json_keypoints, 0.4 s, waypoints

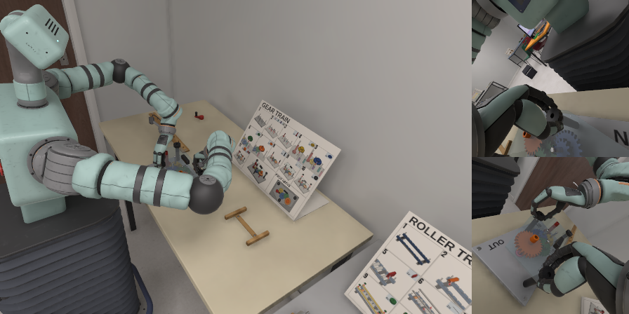R 479 -109 94, -1 0 -100, -5 100 0, 21, tips 13 23 104, 20 55 105, 5 58 105. L 375 10 97, 1 0 -100, 69 73 0, 21, tips 13 -24 104, 21 -57 105, 5 -58 105. Base. Camera 48 -869 807, 50 64 -59, 82 -57 7
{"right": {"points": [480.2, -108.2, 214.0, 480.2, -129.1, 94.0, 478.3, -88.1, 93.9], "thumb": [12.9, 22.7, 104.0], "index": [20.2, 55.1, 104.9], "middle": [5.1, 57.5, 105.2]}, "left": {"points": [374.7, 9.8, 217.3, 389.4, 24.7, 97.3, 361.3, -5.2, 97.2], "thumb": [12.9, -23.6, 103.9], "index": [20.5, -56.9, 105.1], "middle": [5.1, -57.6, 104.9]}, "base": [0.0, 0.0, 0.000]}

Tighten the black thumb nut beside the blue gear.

{"right": {"points": [481.2, -109.1, 214.6, 481.3, -122.5, 94.7, 479.9, -96.6, 94.6], "thumb": [6.4, 44.9, 95.8], "index": [19.0, 47.9, 102.9], "middle": [4.7, 43.7, 100.0]}, "left": {"points": [373.2, 8.5, 218.5, 395.0, 13.5, 98.5, 352.1, 3.8, 98.4], "thumb": [12.1, -22.2, 103.8], "index": [20.0, -59.4, 105.1], "middle": [5.8, -59.9, 105.3]}, "base": [0.1, 0.1, 0.000]}
